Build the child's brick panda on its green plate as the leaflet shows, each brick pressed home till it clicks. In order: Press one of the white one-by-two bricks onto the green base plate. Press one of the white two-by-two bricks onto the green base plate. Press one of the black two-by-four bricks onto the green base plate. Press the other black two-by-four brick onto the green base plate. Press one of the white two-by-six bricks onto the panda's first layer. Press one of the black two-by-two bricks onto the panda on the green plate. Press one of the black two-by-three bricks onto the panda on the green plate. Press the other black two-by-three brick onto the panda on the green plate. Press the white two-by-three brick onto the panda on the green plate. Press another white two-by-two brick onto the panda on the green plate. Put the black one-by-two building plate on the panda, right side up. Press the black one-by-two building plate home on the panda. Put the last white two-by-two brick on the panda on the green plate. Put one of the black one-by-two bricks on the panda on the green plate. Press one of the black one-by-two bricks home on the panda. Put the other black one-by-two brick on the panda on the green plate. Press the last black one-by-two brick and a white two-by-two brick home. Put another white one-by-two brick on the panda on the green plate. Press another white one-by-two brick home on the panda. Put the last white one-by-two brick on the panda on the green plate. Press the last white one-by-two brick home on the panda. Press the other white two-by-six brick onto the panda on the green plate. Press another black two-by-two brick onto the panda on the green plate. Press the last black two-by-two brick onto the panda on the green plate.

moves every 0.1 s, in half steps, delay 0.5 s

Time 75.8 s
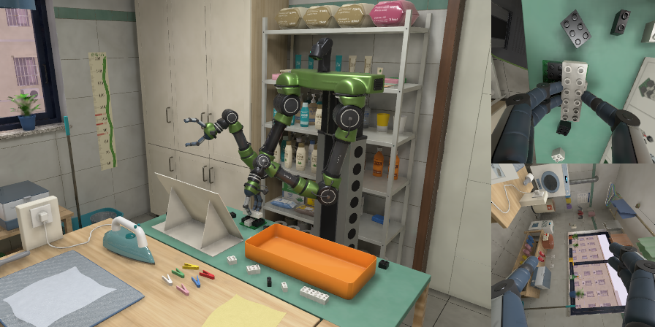C517 R426609746405500470500400500107t500437646i512561647m488561647e521666775 L506692686501600500436500424025t500520644i512478646m488478646e596671693

hold
hold
hold
hold
hold
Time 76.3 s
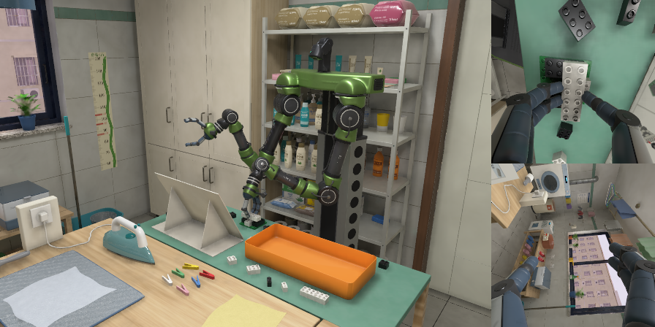C517 R426609746405500470500400500107t500437646i512561647m488561647e521666775 L505695687500600501435500424025t500520644i512478646m488479646e597671694

hold
L502500501502502497500
L502500501504504493500
L500504500
L502508501
L503510499
L503510499
L503512499
L502514501
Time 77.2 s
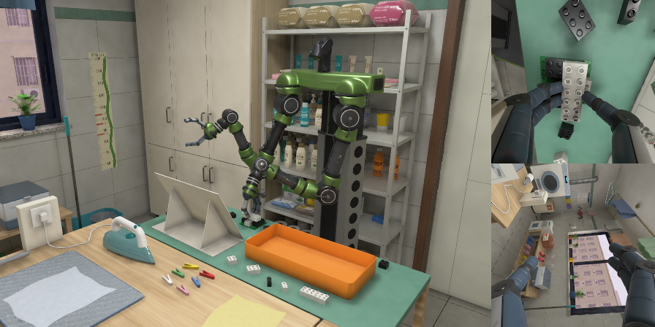C517 R427609746405500470500400500107t500437646i512561647m488561647e521666775 L505695687502600502434503425025t500521644i512478646m488479646e596671694

L502518501
L503524499
L503530499
L503534499t500469484i500524491m500525491
L503540499
